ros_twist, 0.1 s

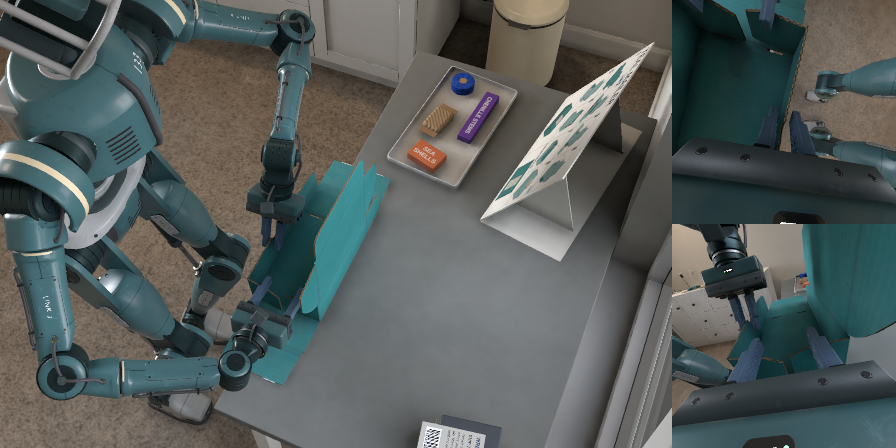R 415 -108 859, 10 98 -16, 100 -10 0, 62. L 349 3 838, -4 -42 -91, -99 10 -1, 18. Base. Camera 842 -841 2322, -21 52 -83, 95 30 -5

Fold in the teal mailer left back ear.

right_twist: {linear: {x: 0.000, y: 0.000, z: 0.000}, angular: {x: 0.00, y: 0.00, z: 0.00}}
right_gripper: {position: 0.062}
left_twist: {linear: {x: 0.008, y: 0.052, z: 0.104}, angular: {x: 0.00, y: 0.00, z: 0.00}}
left_gripper: {position: 0.020}
cmd_vel: {linear: {x: 0.000, y: 0.000}, angular: {z: 0.00}}
